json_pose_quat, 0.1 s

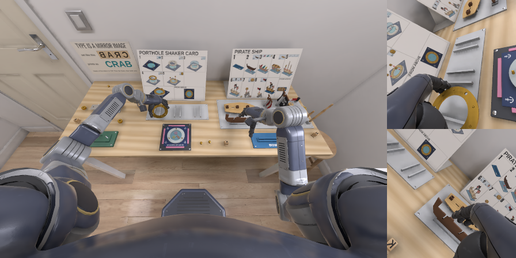R 452 -256 143, 0 0 -100, 98 18 0, 96, tips 15 -12 123, 21 106 124, 4 106 125, -13 107 122, -28 104 102. L 596 204 70, 1 0 -100, -62 78 -1, 94, tips 16 4 124, 21 -107 124, 2 -104 128, -9 -37 59, -21 -38 54. Base. Head 0 58. Camera 102 0 666, 53 0 -85, 0 -100 0
{"right": {"position": [0.452, -0.256, 0.143], "rotation": [0.000, -0.640, -0.768, 0.001], "gripper": 0.096, "thumb": [0.015, -0.012, 0.123], "index": [0.021, 0.106, 0.124], "middle": [0.004, 0.106, 0.125], "ring": [-0.013, 0.107, 0.122], "little": [-0.028, 0.104, 0.102]}, "left": {"position": [0.596, 0.204, 0.070], "rotation": [0.004, -0.329, 0.944, -0.002], "gripper": 0.094, "thumb": [0.016, 0.004, 0.124], "index": [0.021, -0.107, 0.124], "middle": [0.002, -0.104, 0.128], "ring": [-0.009, -0.037, 0.059], "little": [-0.021, -0.038, 0.054]}, "base": [0.000, 0.000, 0.000], "head": [-0.002, 1.013]}

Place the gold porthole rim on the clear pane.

{"left": {"position": [0.550, 0.171, 0.074], "rotation": [-0.002, -0.329, 0.944, -0.005], "gripper": 0.078, "thumb": [0.016, -0.010, 0.125], "index": [0.021, -0.104, 0.125], "middle": [0.003, -0.097, 0.129], "ring": [-0.010, -0.038, 0.058], "little": [-0.021, -0.038, 0.055]}}
